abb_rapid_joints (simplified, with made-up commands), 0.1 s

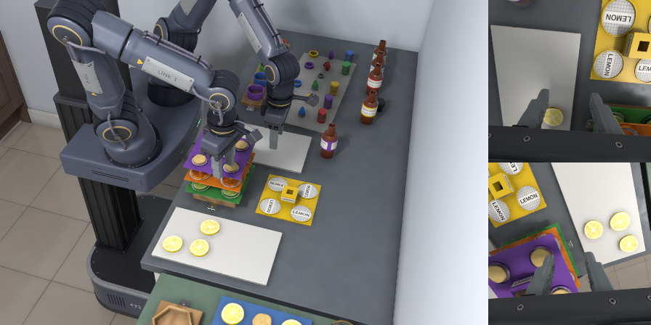R joints -26 5 -27 112 -19 64 24, 368 -263 1031, 0 0 -100, -28 -96 0, 40. L joints -42 46 -12 88 -10 58 39, 447 -40 957, 0 0 -100, 0 -100 0, 54. Torso joints 518. Camera 642 -1069 1876, -19 69 -70, 96 28 2
T_ROB_R: MoveAbsJ [-26.4,5.4,-26.9,112.0,-19.4,64.3,24.4], v10, fine, tool0;
T_ROB_R: g_MoveTo 40.2;
T_ROB_L: MoveAbsJ [-42.3,45.9,-11.8,88.2,-9.7,58.0,39.1], v10, fine, tool0;
T_ROB_L: g_MoveTo 54.0;
Set_torso [517.7];

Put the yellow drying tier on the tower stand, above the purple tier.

T_ROB_R: MoveAbsJ [-23.9,4.5,-27.7,112.4,-20.3,63.7,12.6], v150, fine, tool0;
T_ROB_L: MoveAbsJ [-42.5,54.0,-10.7,76.8,-8.5,61.3,40.2], v500, fine, tool0;
